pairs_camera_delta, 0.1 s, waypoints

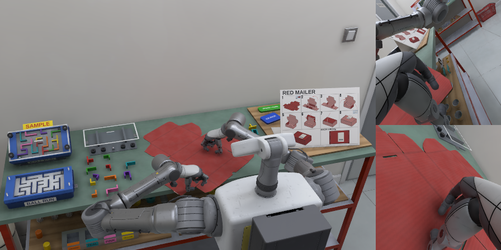R 123 137 2028, -1 82 57, -93 -23 30, 16, tips 16 27 122, 18 73 123, 7 47 80, -11 44 71. L 45 280 1787, 23 74 64, -89 42 -16, 17, tips 16 -27 122, 17 -74 124, 7 -47 81, -11 -43 71. Base. Camera 1274, 1 -82 -57

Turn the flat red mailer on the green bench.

R: position x=+1 y=+4 z=+3 rotation rx=-0.2 ry=+0.3 rz=-0.2 grip=+1 thumb thumb_x=+0 thumb_y=+0 thumb_z=+0 index index_x=-1 index_y=+3 index_z=+2 middle middle_x=+0 middle_y=+0 middle_z=-1 ring ring_x=+0 ring_y=+0 ring_z=+0 | L: position x=-1 y=-1 z=+1 grip=+1 thumb thumb_x=-1 thumb_y=+0 thumb_z=+0 index index_x=+0 index_y=+0 index_z=+0 middle middle_x=+0 middle_y=+0 middle_z=+0 ring ring_x=+0 ring_y=+0 ring_z=+0 | base forward=+0 left=+0 turn_left=+0.0
